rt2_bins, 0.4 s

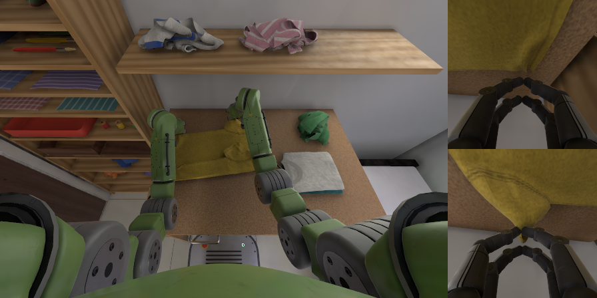R 699 -54 899, 54 14 -83, -25 97 0, 0, tips 18 -9 144, 18 6 143, -18 5 143, -18 -5 143. L 627 230 869, 55 6 -83, -12 99 0, 0, tips 18 9 147, 18 -6 147, -18 -7 147, -18 7 147. Base. Head 0 57. Camera 104 1 1502, 54 0 -84, 0 -100 0

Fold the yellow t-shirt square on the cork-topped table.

0 121 127 133 128 127 124 255 128 128 128 128 128 128 128 128 128 128 128 128 124 128 131 128 127 128 255 128 117 122 128 144 120 128 144 120 128 113 120 128 128 128 128 128
